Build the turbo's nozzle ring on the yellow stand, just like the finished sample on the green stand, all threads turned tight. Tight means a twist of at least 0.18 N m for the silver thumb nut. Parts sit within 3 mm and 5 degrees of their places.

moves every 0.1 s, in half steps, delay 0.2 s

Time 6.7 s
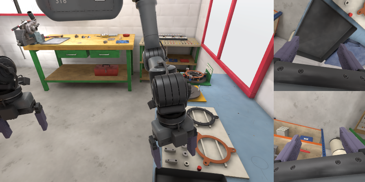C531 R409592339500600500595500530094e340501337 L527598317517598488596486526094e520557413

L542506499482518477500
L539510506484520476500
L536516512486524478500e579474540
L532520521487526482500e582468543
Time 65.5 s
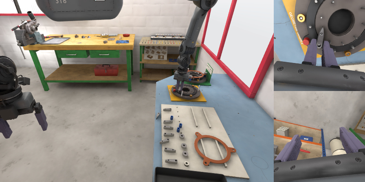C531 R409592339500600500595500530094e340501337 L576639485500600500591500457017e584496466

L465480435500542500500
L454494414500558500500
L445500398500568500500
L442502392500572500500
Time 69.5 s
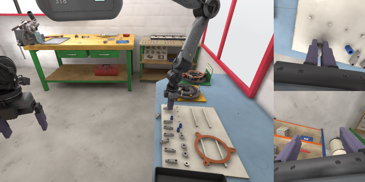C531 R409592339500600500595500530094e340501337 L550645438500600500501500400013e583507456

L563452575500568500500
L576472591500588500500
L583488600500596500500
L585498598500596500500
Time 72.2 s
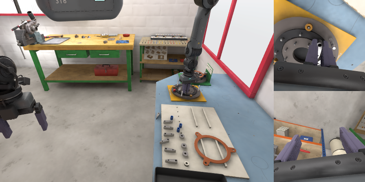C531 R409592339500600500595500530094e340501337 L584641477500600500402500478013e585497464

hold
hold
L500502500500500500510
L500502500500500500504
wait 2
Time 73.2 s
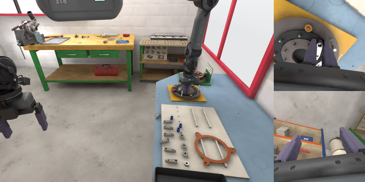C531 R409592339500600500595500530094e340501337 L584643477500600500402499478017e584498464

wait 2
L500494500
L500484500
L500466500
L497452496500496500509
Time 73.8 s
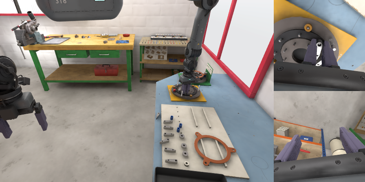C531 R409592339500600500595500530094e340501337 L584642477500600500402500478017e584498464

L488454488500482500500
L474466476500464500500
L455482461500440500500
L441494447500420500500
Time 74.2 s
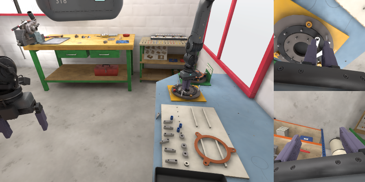C531 R409592339500600500595500530094e340501337 L582632475500600500405500468017e586489465

L433500436500408500500
L429502435500404500500
L428502433500402500500
L426500433500400500500
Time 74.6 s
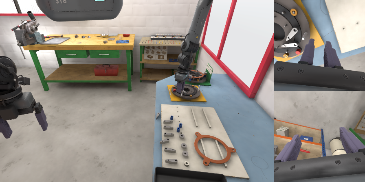C531 R409592339500600500595500530094e340501337 L569631463500600500441500419026e586487465

L429500435500400500500
L429500435500402500500
L428500433500402500500e498540476
L429504435500402502500
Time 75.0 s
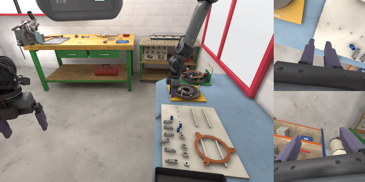C531 R409592339500600500595500530094e340501337 L553631449500600500513500401026e586492463

L435514438500408500500
L441524449500420500500
L455536461500438500500
L469542473500456500500
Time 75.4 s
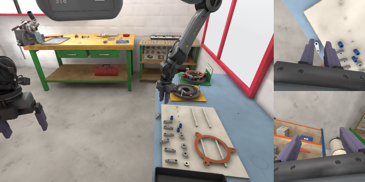C531 R409592339500600500595500530094e340501337 L538633435500600500574500433026e585502458

L483540484500474500500
L493534495500488500500
L500524498
L500514498
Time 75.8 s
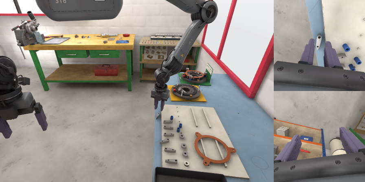C531 R409592339500600500595500530094e340501337 L532642429500600500590500457026e581514454

hold
hold
hold
L500504502
L500508502
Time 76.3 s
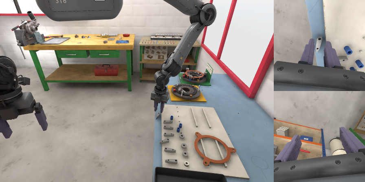C531 R409592339500600500595500530094e340501337 L532644429500600500591500458026e580517453

L500514502
L500522502
L500524500
L500520500
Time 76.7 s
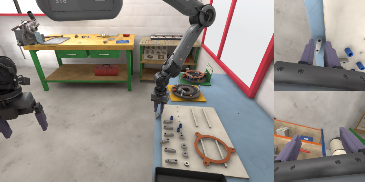C531 R409592339500600500595500530094e340501337 L532647429500600500591500458026e579518453

L500512500
L500506502
L500502500e501500492
hold
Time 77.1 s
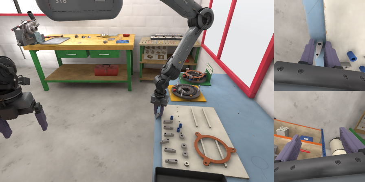C531 R409592339500600500595500530094e340501337 L532651430500600500591500458026e577521452

hold
L500500500500500500474
hold
hold
hold
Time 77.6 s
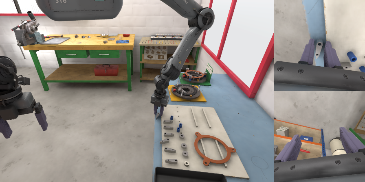C531 R409592339500600500595500530094e340501337 L532651430500600500591500458026e578521451

hold
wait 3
L500494500
L500486500
L502468500
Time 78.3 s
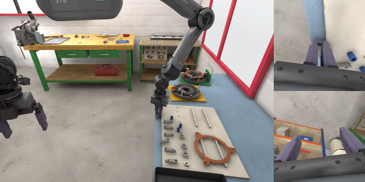C531 R409592339500600500595500530094e340501337 L532651430500600500591500458013e578521451

L504448501500502500500
L512434510500510500500
L526430520500520500500
L549438537500538502500
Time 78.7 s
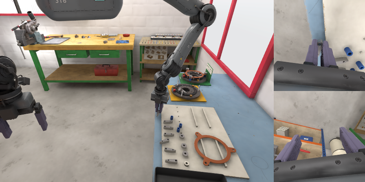C531 R409592339500600500595500530094e340501337 L532644430500600500590500457013e580516453

L569452552500556502500
L588474565500568500500
L597490573500576500500
L601498575500580500500
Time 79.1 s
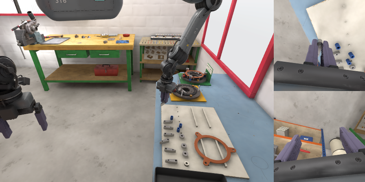C531 R409592339500600500595500530094e340501337 L542630437500600500575500434013e585499459

L601500575500582500500
L602500577500582500500
L601498575500580498500
L597498573500578498500
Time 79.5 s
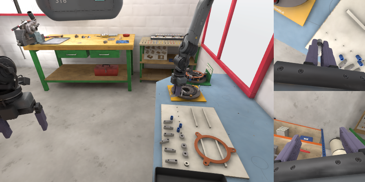C531 R409592339500600500595500530094e340501337 L564629453500600500524500403013e586487464

L590500568500574500500
L576502559500562500500
L560506545500548500500
L539514528500532500500
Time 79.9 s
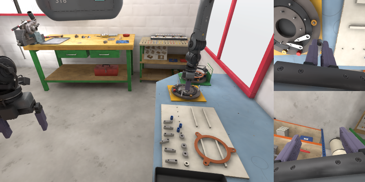C531 R409592339500600500595500530094e340501337 L586629469500600500466500406013e586483465

L523522515500518500500
L509526507500508498500
L503524504
L500518502500500500500
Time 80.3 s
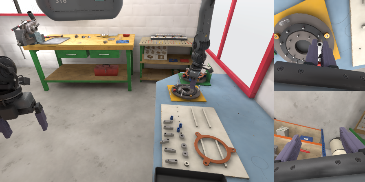C531 R409592339500600500595500530094e340501337 L595632476500600500442500418013e586488465

L500512498
hold
hold
hold
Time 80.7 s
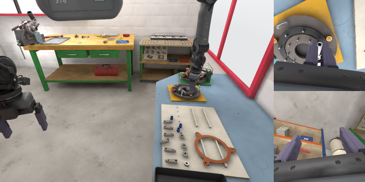C531 R409592339500600500595500530094e340501337 L596636477500600500441500419013e585492465

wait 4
L498502500
L498506498500502500500
L498514498
L500518500
L500518500
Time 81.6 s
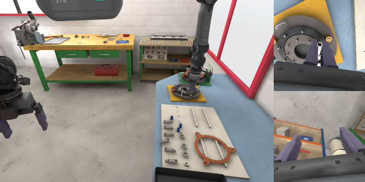C531 R409592339500600500595500530094e340501337 L595637477500600500441500419013e585493465

L498518500
L498514500
L500506500
L500502500
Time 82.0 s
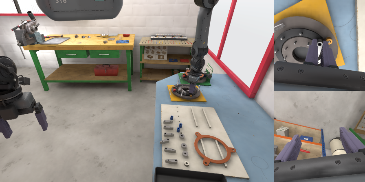C531 R409592339500600500595500530094e340501337 L596641477500600500441500419013e584497464

hold
hold
L500502500500500500510
L500502500500500500504
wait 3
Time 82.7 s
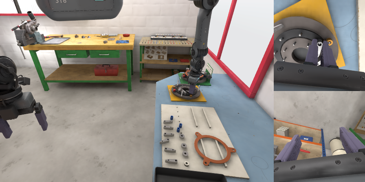C531 R409592339500600500595500530094e340501337 L596642477500600500441500419013e584498464

hold
hold
L500492500
L500484500
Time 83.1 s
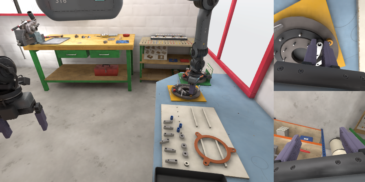C531 R409592339500600500595500530094e340501337 L595642477500600500441500419017e584498464

L500468498
L495454493500498500509
L482456479500494500500
L467470461500490500500
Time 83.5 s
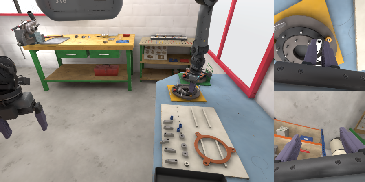C531 R409592339500600500595500530094e340501337 L595637476500600500441500419017e585494465

L445486436500484502500
L428496417500478502500
L420500406500474500500
L417500402500472500500
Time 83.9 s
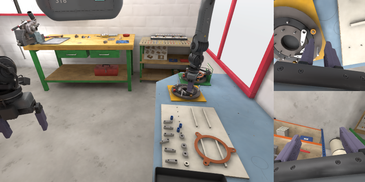C531 R409592339500600500595500530094e340501337 L586631465500600500449500414026e586486465

L417500400500474500500
L417500400500474500500
L417502400500472500500
L417502400500474500500e498554464
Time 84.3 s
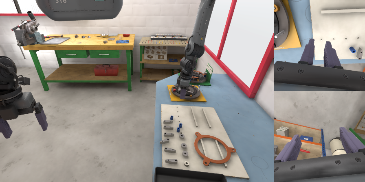C531 R409592339500600500595500530094e340501337 L568631444500600500468500405026e587488463

L420508404500474502500e494564452
L424516409500476500500
L435530423500480500500
L448538440500484500500
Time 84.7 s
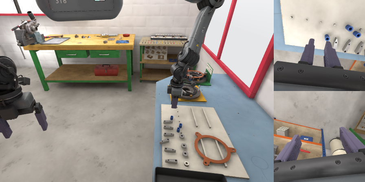C531 R409592339500600500595500530094e340501337 L550632422500600500488500401026e586500455

L467538461500488500500
L480532477500492500500
L492522491
L498514498
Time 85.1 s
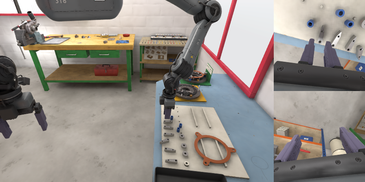C531 R409592339500600500595500530094e340501337 L540640410500600500499500400026e582515446

L500506500
hold
hold
hold
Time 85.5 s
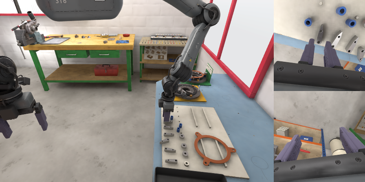C531 R409592339500600500595500530094e340501337 L539643409500600500500500400026e580518445

L500502502
L500508502
L500516502
L502522502
L500522502
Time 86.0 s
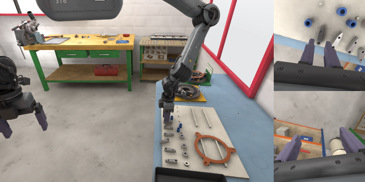C531 R409592339500600500595500530094e340501337 L539644410500600500500500400026e580518445

L500520500
L500514500
L500506500
L500502500
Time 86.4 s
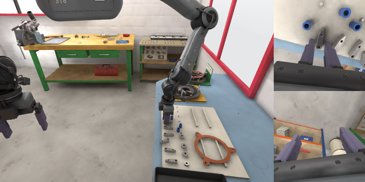C531 R409592339500600500595500530094e340501337 L539648410500600500500500400026e579521444

L500500500500502500474
hold
L500500500
hold
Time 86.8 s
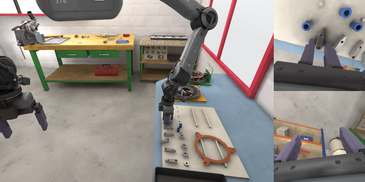C531 R409592339500600500595500530094e340501337 L539649410500600500499500400026e578521444

hold
hold
hold
hold
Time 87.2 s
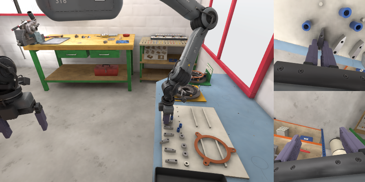C531 R409592339500600500595500530094e340501337 L539649410500600500499500400013e578521443

L500494500
L500484500
L502462502500496500500
L505442507500492500500
L519432519500476500500
L532434535500456502500
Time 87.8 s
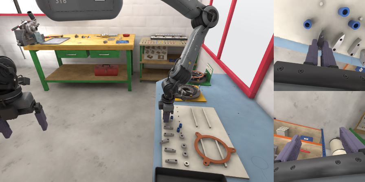C531 R409592339500600500595500530094e340501337 L539645410500600500500500400013e580519445

L547450555500434502500
L560472569500416500500
L567488576500406500500
L570496580500400500500
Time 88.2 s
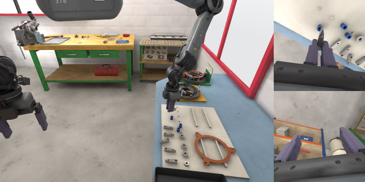C531 R409592339500600500595500530094e340501337 L546631418500600500532500405013e585505453

L572500580500400500500
L570500580500400500500
L570500580500400500500
L572500580500400500500
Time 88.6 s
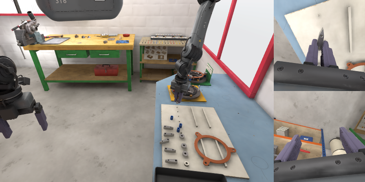C531 R409592339500600500595500530094e340501337 L561630435500600500588500452013e586492461

L572500580500400500500
L570500580500400500500
L570498580500400500500
L570500580500400500500
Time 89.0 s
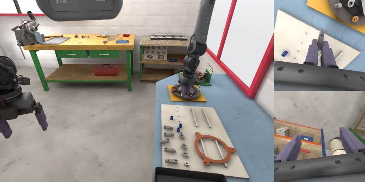C531 R409592339500600500595500530094e340501337 L577630453500600500596500527013e587485464

L569500578500402500500
L567500576500406500500
L559500565500416500500
L547502555502432500500
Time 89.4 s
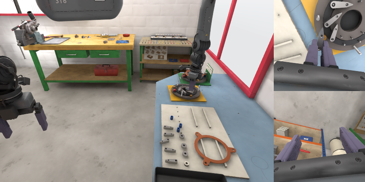C531 R409592339500600500595500530094e340501337 L593630470500600500551500586013e586484465

L532512537502452500500
L518522521500470498500
L506528509500486498500
L503526504500496500500
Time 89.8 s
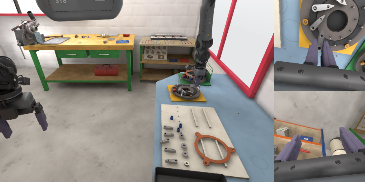C531 R409592339500600500595500530094e340501337 L604631482500600500501500600013e586489466

L502518500
L500510500
L500504500
L500502500
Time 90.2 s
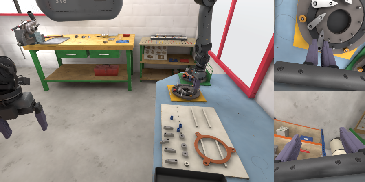C531 R409592339500600500595500530094e340501337 L604636483500600500495500600013e584495466

hold
hold
L500502500
L500504500500498500500
L500508500
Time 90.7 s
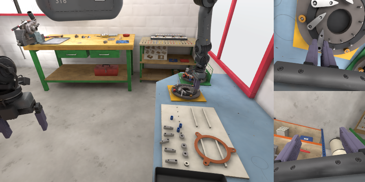C531 R409592339500600500595500530094e340501337 L604637483500600500495500600013e584495466

L500512500
L500516500
L500516500
L500514500
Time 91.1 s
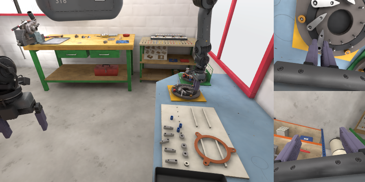C531 R409592339500600500595500530094e340501337 L604639483500600500494500600013e584497466

L500512500
L500508502
L500504502
hold
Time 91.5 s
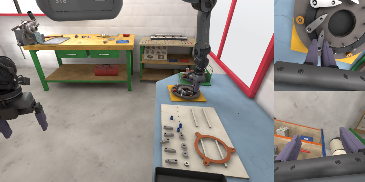C531 R409592339500600500595500530094e340501337 L604642483500600500494500600013e583501466

hold
L500502500500500500510
L500502500500500500504
hold
hold
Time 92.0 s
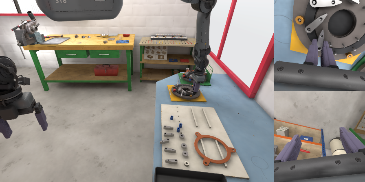C531 R409592339500600500595500530094e340501337 L604642484500600500494500600014e583501466

hold
hold
hold
hold
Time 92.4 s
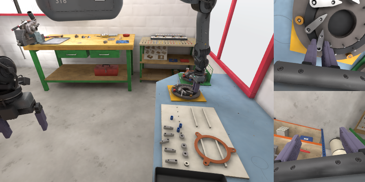C531 R409592339500600500595500530094e340501337 L604643484500600500494500600017e582502466

hold
L502492500
L500484500
L500466498
L497454494500504500509
L489456484500520500500
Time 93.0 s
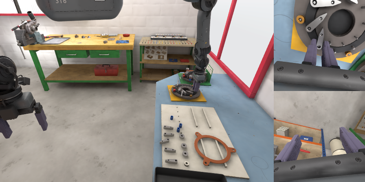C531 R409592339500600500595500530094e340501337 L604640484500600500494500600017e583500466

L475466470500536500500
L457482448500558500500
L446494430500580500500
L436500419500592502500
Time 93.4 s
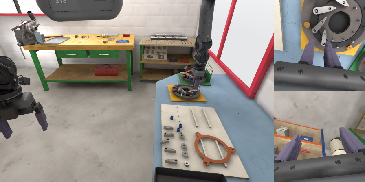C531 R409592339500600500595500530094e340501337 L601631479500600500515500599026e586489466

L434500418500596502500
L434502418500598500500
L434502416500598500500
L431500414500598500500
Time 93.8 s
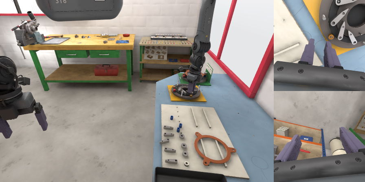C531 R409592339500600500595500530094e340501337 L587631461500600500575500566026e586485465

L434500416500598500500
L434500418500600500500
L434500416500600500500
L433500414500598500500
